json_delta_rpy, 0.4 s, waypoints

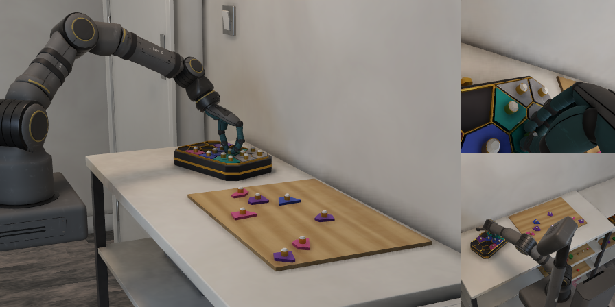R 585 123 56, 0 0 -100, 69 -72 0, 6, tips 12 31 105, 18 48 105, 4 50 105. Base. Camera -118 -1612 513, 36 90 -24, 93 -38 -1

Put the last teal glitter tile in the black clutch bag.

{"arm": {"position": {"x": -0.5, "y": -0.5, "z": 0.6}, "grip": 0.10, "thumb": {"thumb_x": 0.0, "thumb_y": -1.7, "thumb_z": 0.0}, "index": {"index_x": 0.1, "index_y": 1.7, "index_z": -0.1}, "middle": {"middle_x": -0.1, "middle_y": 1.9, "middle_z": 0.0}}, "base": {"forward": 0.0, "left": 0.1, "turn_left": 0.0}}
